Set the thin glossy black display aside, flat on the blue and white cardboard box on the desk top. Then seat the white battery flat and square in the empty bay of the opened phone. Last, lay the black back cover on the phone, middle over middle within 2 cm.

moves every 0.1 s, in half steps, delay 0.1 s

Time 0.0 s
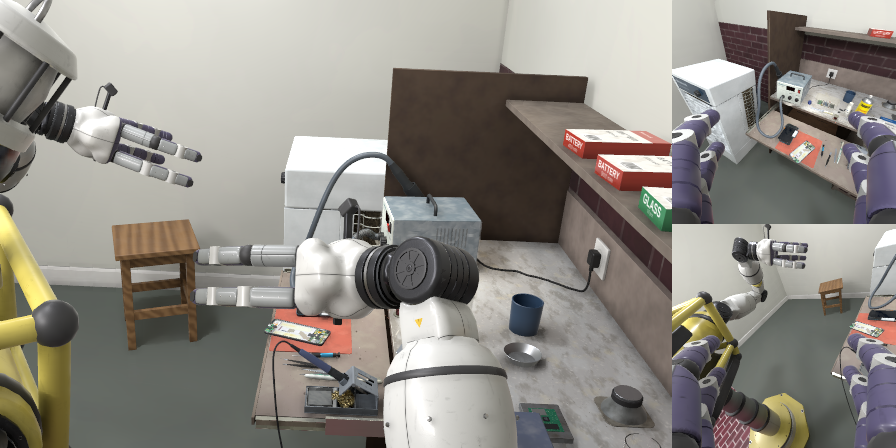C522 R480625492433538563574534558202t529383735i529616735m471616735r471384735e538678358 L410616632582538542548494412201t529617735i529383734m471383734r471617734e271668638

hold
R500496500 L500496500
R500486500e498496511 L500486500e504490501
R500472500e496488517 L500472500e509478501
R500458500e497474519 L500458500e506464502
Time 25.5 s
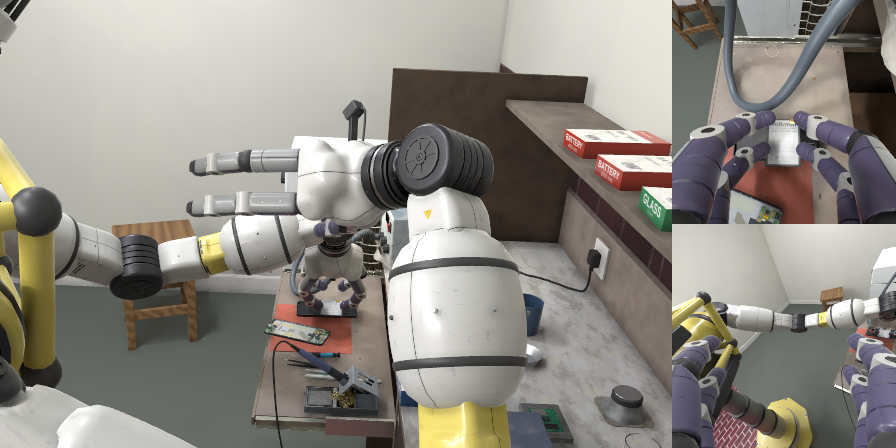C522 R480590492433538563574534558202t529383735i529616735m471616735r471384735e535651367 L507719665501585552600500499021t529524732i529478732m471465735r471534735e394672599

Lt500497499
hold
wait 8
L501488496500504500500
L497474491500508500500
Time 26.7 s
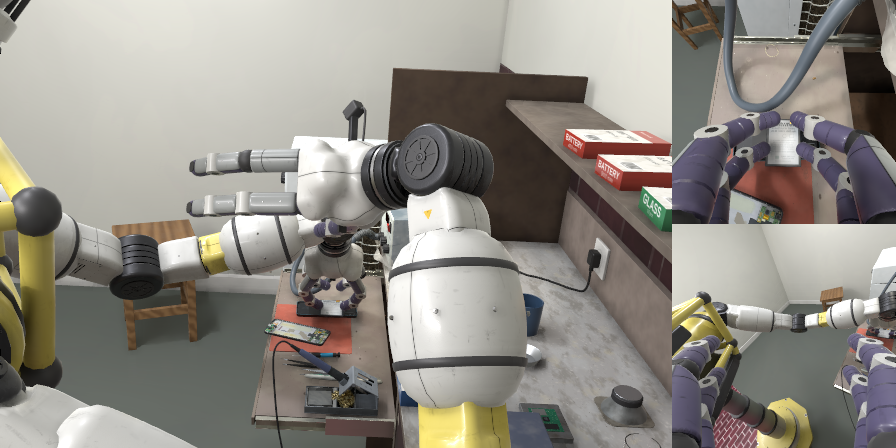C522 R480590492433538563574534558202t529383735i529616735m471616735r471384735e535651367 L507718664501585552600500498013t529521731i529482730m471465735r471534735e393673600

L493468486500514500500
L490472483500520500500
L488480482499526502500
L485484480499530502500
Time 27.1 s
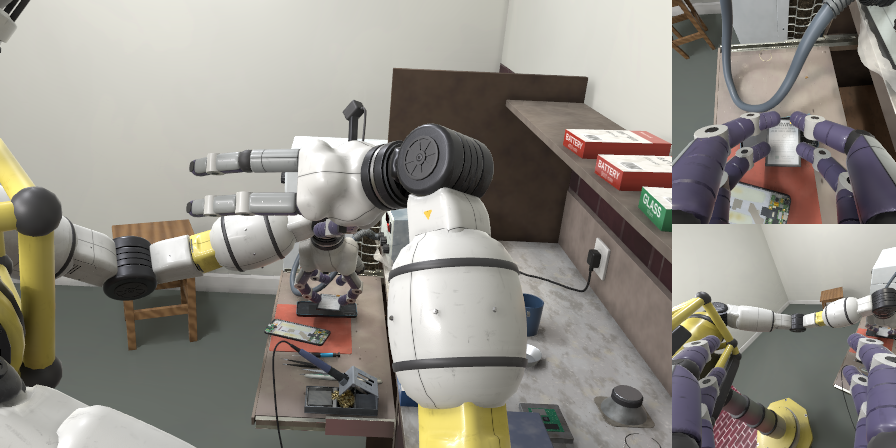C522 R480590492433538564574534558202t529383735i529616735m471616735r471384735e535651367 L506712661509585552599500484013t529521731i529482730m471465735r471534735e387676603

L483486479497534501500
L481490478497538501500e438516531
L482492481497538501500e438512531
L483496479497538501500e441510528
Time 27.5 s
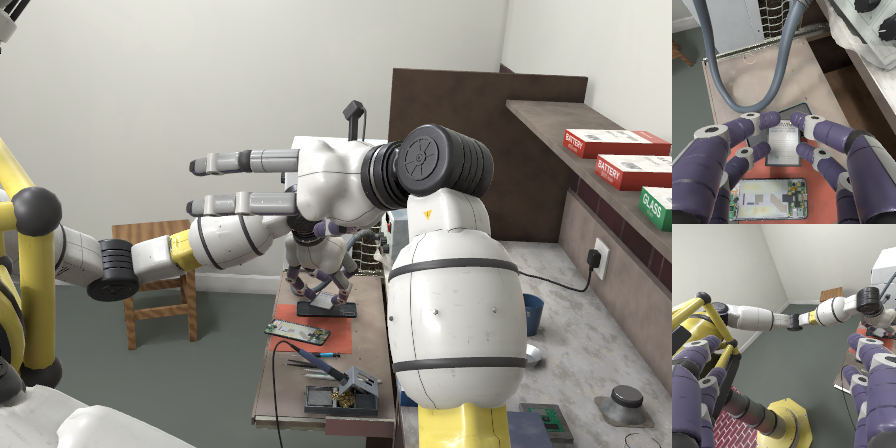C522 R480590492433538564574534557202t529383735i529616735m471616735r471384735e535651367 L502709656522585548591500458013t529521731i529482730m471465735r471534735e374680609

L483496479497540501500
L483496479497540501500
L482498481497540501500
L483498479497538501500
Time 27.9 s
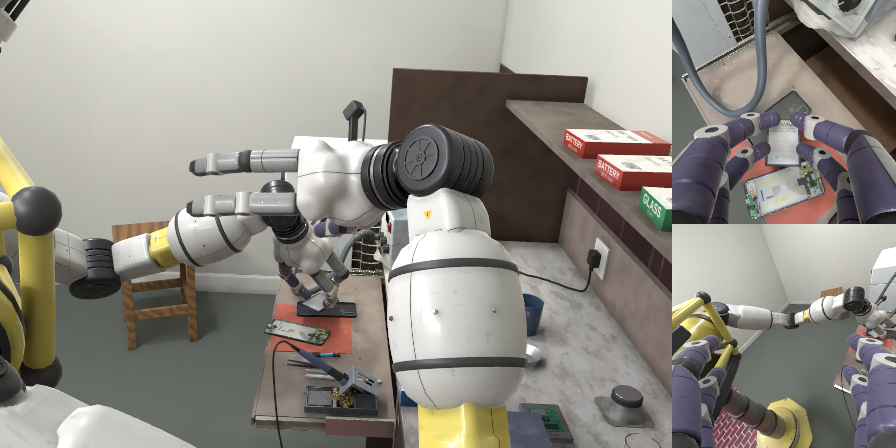C522 R480590492433538564574534558202t529383735i529616735m471616735r471384735e535651367 L499708651534585540575501434013t529521731i529482730m471465735r471534735e362682614

L483500479497540501500
L483500479497540501500e446494526
L482502481496540499500
L483500479496540499500
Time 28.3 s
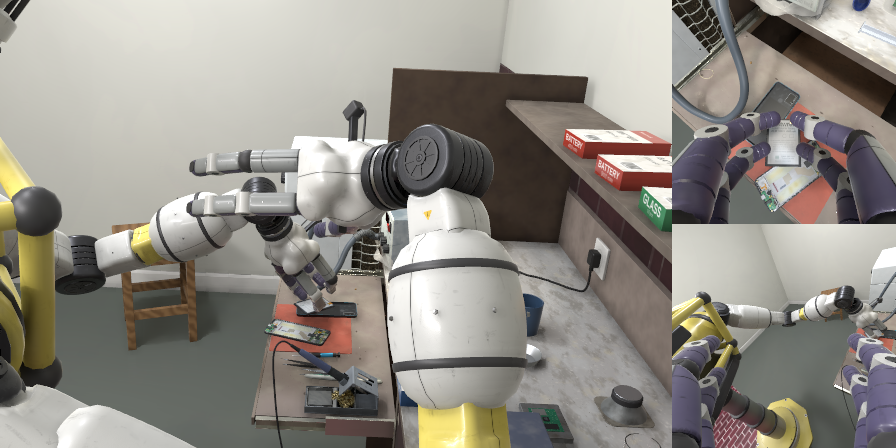C522 R480590492433538564574534557202t529383735i529616735m471616735r471384735e535651367 L496708646544585529554501416013t529521731i529482730m471465735r471534735e351681619

L483500479496540499500
L482502481497540501500
L482504481497540501500
L482504481498540499500
